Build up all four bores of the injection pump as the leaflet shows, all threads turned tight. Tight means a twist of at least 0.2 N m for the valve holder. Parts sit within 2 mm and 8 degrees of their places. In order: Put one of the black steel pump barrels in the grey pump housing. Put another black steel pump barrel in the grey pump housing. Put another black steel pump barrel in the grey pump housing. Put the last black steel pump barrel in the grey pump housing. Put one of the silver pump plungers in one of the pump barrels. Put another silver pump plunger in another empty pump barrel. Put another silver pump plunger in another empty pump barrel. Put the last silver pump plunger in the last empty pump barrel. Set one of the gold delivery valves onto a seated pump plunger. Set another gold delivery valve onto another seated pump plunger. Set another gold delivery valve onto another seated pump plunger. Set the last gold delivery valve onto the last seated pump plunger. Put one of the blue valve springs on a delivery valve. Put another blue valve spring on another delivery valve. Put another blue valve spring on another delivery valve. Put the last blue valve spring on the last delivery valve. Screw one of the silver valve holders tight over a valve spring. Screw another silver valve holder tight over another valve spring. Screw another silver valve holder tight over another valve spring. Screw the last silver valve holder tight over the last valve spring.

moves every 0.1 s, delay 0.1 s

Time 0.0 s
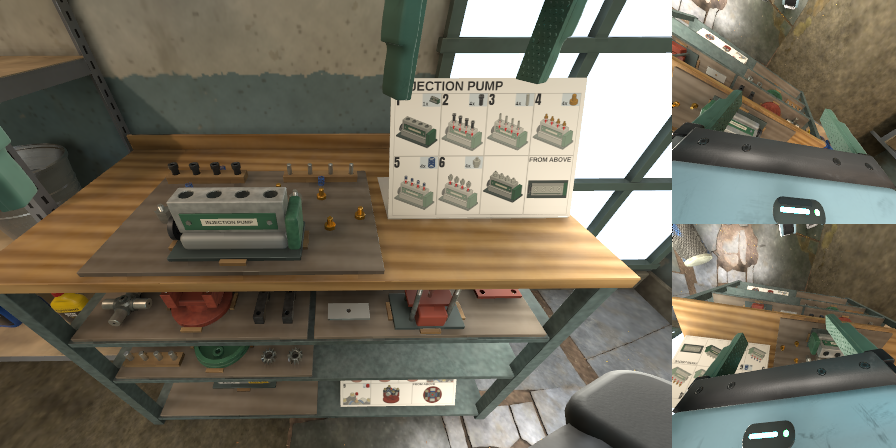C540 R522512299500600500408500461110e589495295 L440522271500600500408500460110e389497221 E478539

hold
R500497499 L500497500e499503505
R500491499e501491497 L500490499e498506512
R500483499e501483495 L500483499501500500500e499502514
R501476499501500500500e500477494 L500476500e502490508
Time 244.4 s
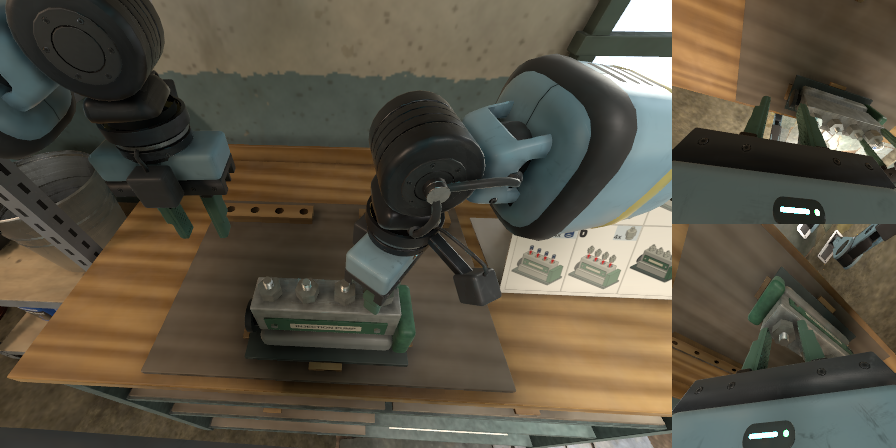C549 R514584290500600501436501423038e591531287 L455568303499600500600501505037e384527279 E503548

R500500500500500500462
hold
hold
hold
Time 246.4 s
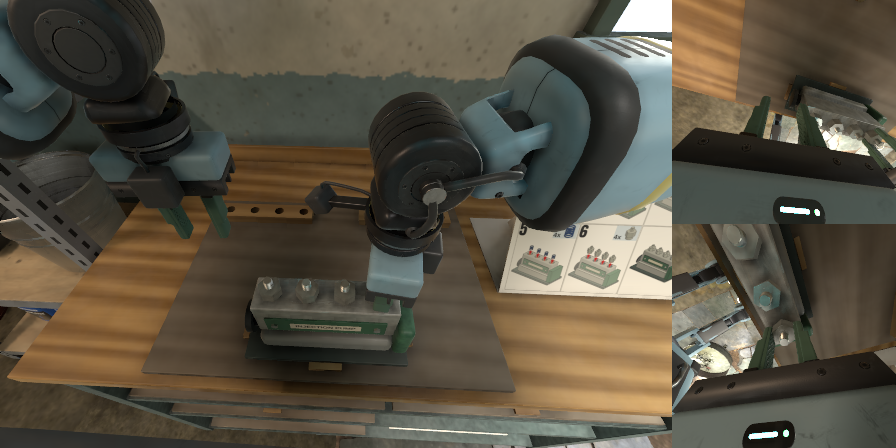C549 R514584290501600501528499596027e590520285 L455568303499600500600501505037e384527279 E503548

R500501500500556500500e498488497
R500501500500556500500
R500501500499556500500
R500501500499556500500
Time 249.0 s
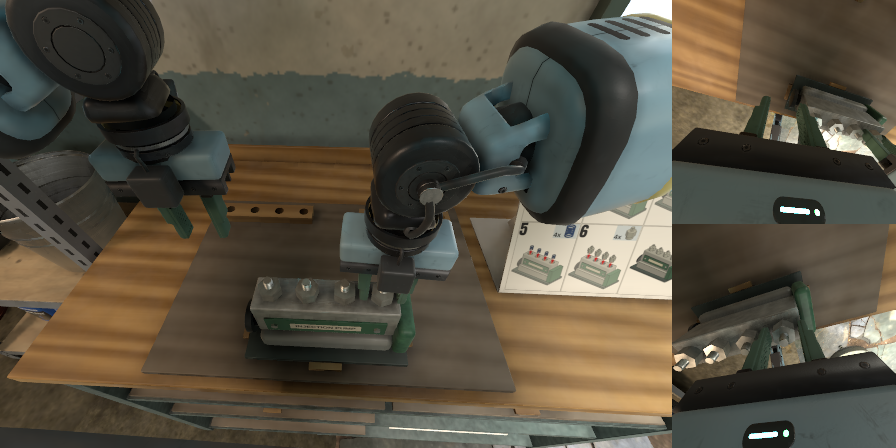C549 R514585291501600501600499501038e588514283 L455568303499600500600501505037e384527279 E503548

R500500500500444500500
R500500500500444500500e501507502
R500500500500445500500
R500500500500445500500
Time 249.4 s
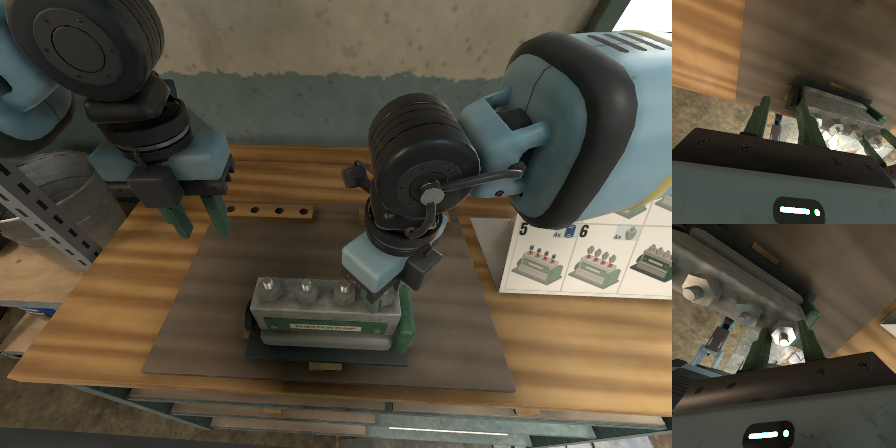C549 R514584290501600501558499581038e589519284 L455568303499600500600501505037e384527279 E503548

R500500499500444500500
R500500500500444501500e501506501
R500500500500444500500
R500500500500444500500
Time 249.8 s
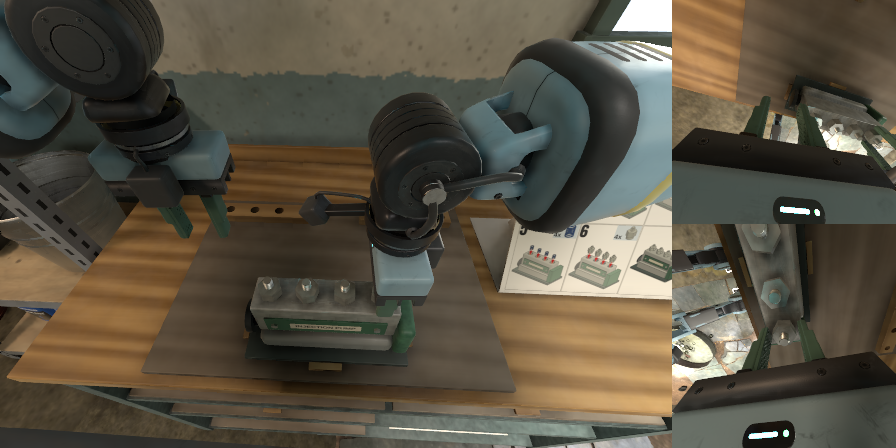C549 R514584290500600501489499599038e590522285 L455568303499600500600501505037e384527279 E503548

R500500500500444500500
R500500500500445500500e501507501
R500500500500445500500
R500500500500444500500
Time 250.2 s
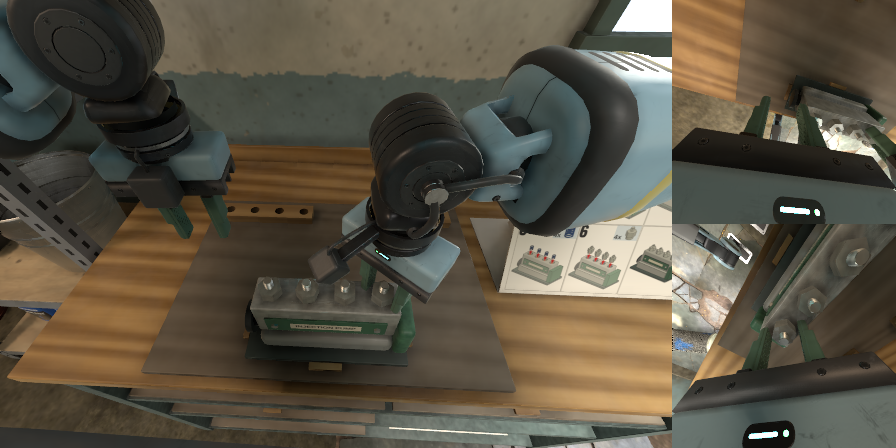C549 R514584290501600501419500559038e590526286 L455568303499600500600501505037e384527279 E503548

R500500500500444500500e501506501
R500500500500444500500
R500500500500445500500
R500500500500448500500e500506501
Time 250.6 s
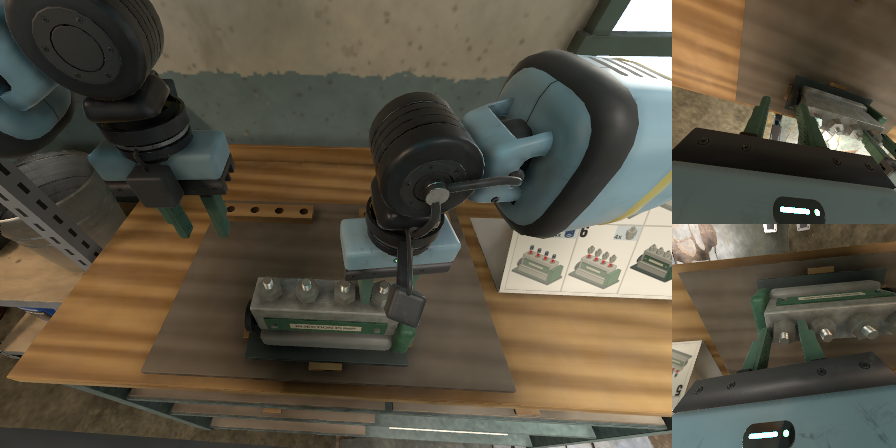C549 R514584290500600501402501479038e590529286 L455568303499600500600501505037e384527279 E503548

R500500500500454500500
R500500500500472500500
R500500500500490500500
hold
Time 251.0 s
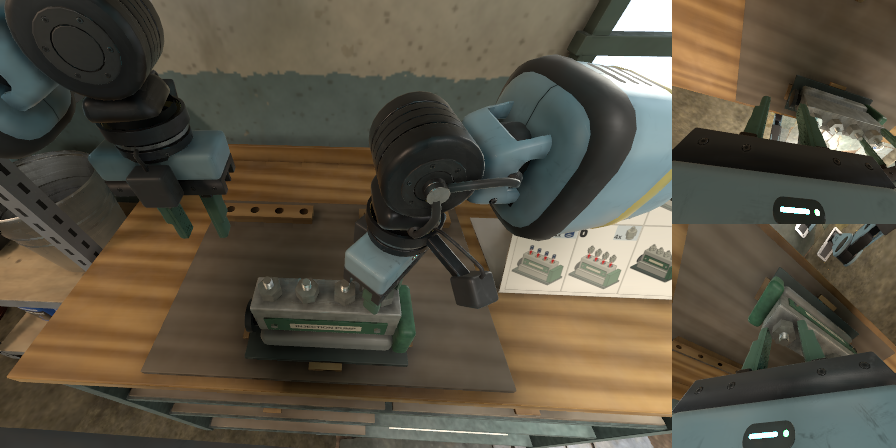C549 R514584290500600501433501425038e591531287 L455568303499600500600501505037e384527279 E503548

R500500500500500500462
hold
hold
hold
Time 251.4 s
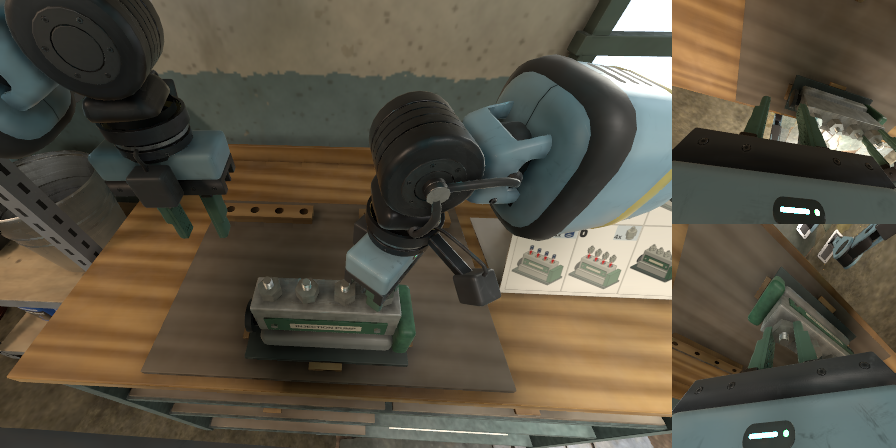C549 R514584290500600501435501424027e591531287 L455568303499600500600501505037e384527279 E503548

R500500500500504500500
R500500500500523500500
R500500500500544500500e499493499
R500501500500554500500
